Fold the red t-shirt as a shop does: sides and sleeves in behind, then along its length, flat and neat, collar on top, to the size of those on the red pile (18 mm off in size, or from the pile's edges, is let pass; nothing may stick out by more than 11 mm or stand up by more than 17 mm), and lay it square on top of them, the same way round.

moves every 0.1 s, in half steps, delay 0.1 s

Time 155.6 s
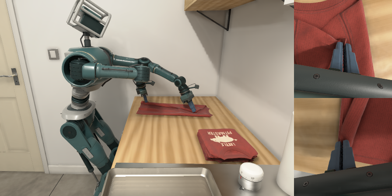C518 R500613584524594525518521404003e494543498 L579615544544586476451500413004e495545597

R497510492
R496508494
R498508495
hold
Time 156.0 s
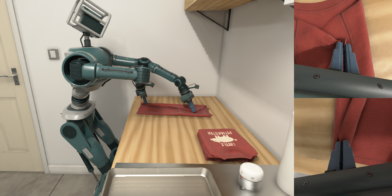C518 R499616583524594525518521404003e494545496 L579615544544586476451500413004e495545597

hold
R500500500
hold
R500500500499500502509 L500502500500500500510
L500500500
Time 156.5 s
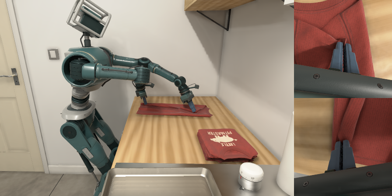C518 R499616582524594525518521404003e494545496 L579615544544586476451500413004e495545597

R500500500499502502517 L500498500500500500516
R500500500497502501500
R500500500496502500525 L500496500500500500513
R500500500494502500500
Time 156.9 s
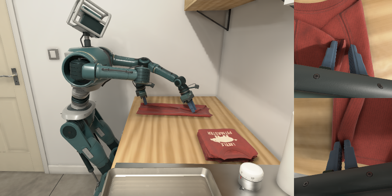C518 R499616582523594524516520403012e494545497 L579615544544587476451500413028e495545597

R498500499493504502520 L502498501500500500515
R498500499495504502500
R500500500495504502510 L500500500500500500511
R500500500495502502500
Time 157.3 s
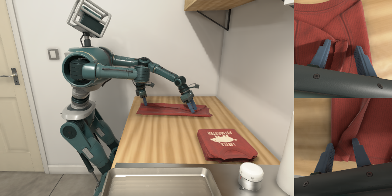C518 R499616582523596519514516402040e493544499 L579615544544587476451500413052e495545597

R498498499496502500500
R498500499496502500500 L500500500
hold
hold
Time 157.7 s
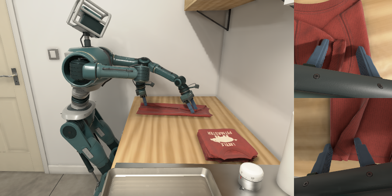C518 R498616582522596515512513402044e493544501 L579615544544587476451500413055e495545597

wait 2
L500502500
L498504499
L499504497
L499502497
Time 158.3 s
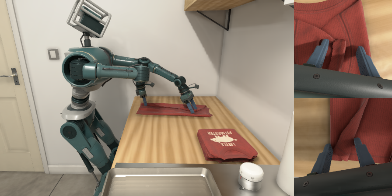C518 R498616582522596515512513402044e493544501 L579615544544587476451500413055e495545597

hold
L497500497
L498500495500500500497
L497500492500500500509
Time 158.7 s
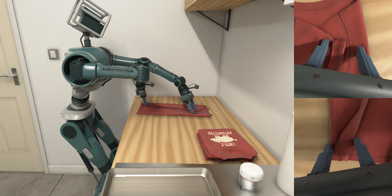C518 R498616582522596515512513402044e493544501 L578615543544587476451500413055e495545597

L493500489
L492500486
L493500485500500500497
L490500481500500500496
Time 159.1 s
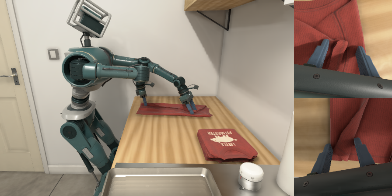C518 R498616582522596515512513402044e493544501 L577615541544587476451500413053e495544596

L488500481
L489500479
L491500479
L489500479
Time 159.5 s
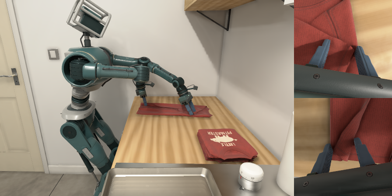C518 R498616582522596515512513402044e493544501 L575615537544587476451500413050e495544594

L488500481
L490500481
L491500484
L492500486
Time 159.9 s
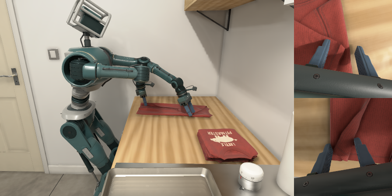C518 R498616582522596515512513402044e493544501 L573615533544587476451500413050e495543592

L492500488
L493494489
L495488490e500484494
L498482493
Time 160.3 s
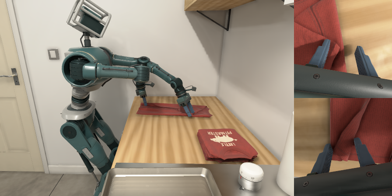C518 R498616582522596515512513402044e493544501 L571614530544587476451500413050e495543591

L497476497501500503507
R500500500 L495476502502496507500
L493474506503492510512
L490474509505492510500
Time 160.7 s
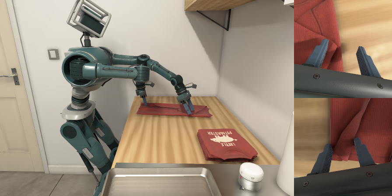C518 R498616582522596515512513402044e493544501 L570610530542588477453500412062e495539591

L486472510505492510506
L484470513505492510500
L484470515504492512505
L482468519504492512500
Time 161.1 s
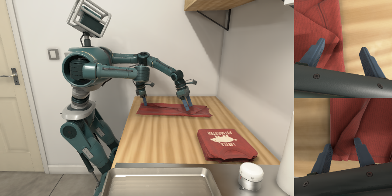C518 R498616582522596515512513402044e493544501 L567604532536592482458499409074e495535592

L478468519505494510506
L477466521505494510500
L476466525505492510505
L475464527505492510500e499466521
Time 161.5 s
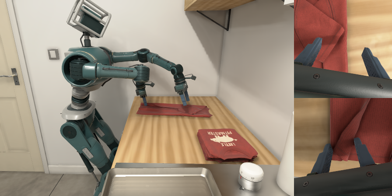C518 R498616582522596515512513402044e493544501 L563596536529595487463499407085e496529595

L475464527505494510505e497464520
L475464527505494510500e494464521
L474464529503494510505
L474464529503494510500
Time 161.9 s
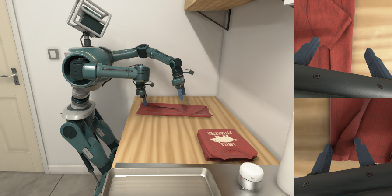C518 R498616582522596515512513402044e493544501 L557588542523597491467499405095e495522600

L476464529503494508504
L476464529503494508500
L477466528503496508500
L485478516502498505500
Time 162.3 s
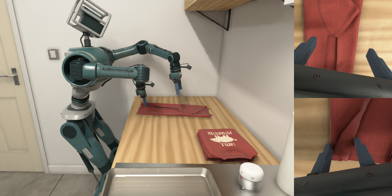C518 R498616582522596515512513402044e493544501 L552581548518598494471500404100e494516606

hold
L500502500
hold
R500500500497502501500
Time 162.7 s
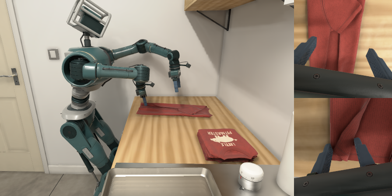C518 R498616582522596515512513402044e493544501 L551579550516599495472500404100e493514608

R500500504495506502500 L500500500
R499500508493508502504
R497502507492510503500
R497502503490512505506
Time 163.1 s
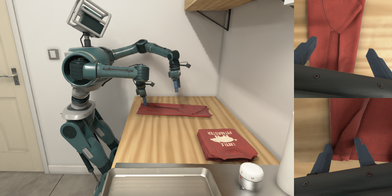C518 R498616583521597511507509401048e493544504 L551579550516599495472500404100e493514608

R496502500490512505500
R496502500490512505500
R496502500490510503500
R495502496492508503500
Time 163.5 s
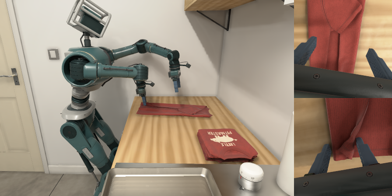C518 R497617583518598502498502400051e491544509 L551579550516599495472500404100e493514608

R493502491
R492502486500502500496
R494500483
R493500480500500500490
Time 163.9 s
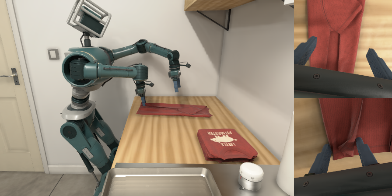C518 R496617581517598499495500400047e491544509 L551579550516599495472500404100e493514608

R493502478
R494502481500500500497
R494502483
R496502482500500500495
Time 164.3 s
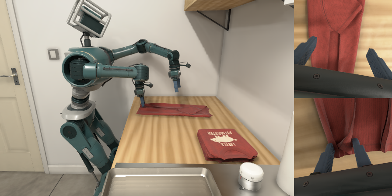C518 R494617577517598499495500400037e492543505 L551579550516599495472500404100e493514608

R496500482499500502496
R496500482497500501496
R496500482
R496502482500500500496
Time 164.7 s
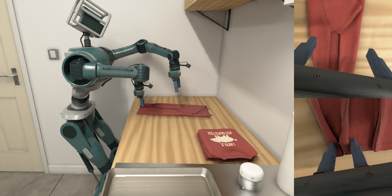C518 R493617573517599499495499400028e493543502 L551579550516599495472500404100e493514608

R496502482
R496500482500500500497
R496500483
R498500482500500500497
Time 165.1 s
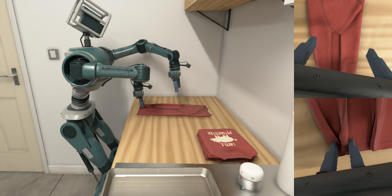C518 R493617570517599499496500400022e494543499 L551579550516599495472500404100e493514608

R499500485
R500498489
R499494491
R501488492
